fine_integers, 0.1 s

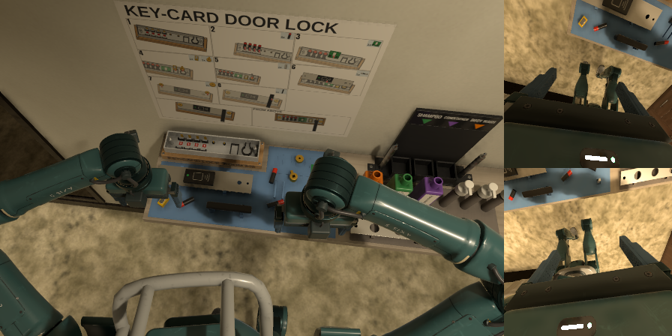R 311 -165 341, 0 0 -100, 0 -100 0, 110. L 381 169 267, 0 0 -100, 0 -100 0, 110. Base. Camera 92 -63 1034, 44 2 -90, 4 -100 0
31125,-16511,34138,-31413,-3,-2,11000,38114,16888,26748,31413,28,-6,11000,0,0,0

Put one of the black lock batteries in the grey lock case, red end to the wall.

31123,-16523,34136,-31412,-6,3,11000,38110,16879,26748,31414,28,-7,11000,2901,3335,-169
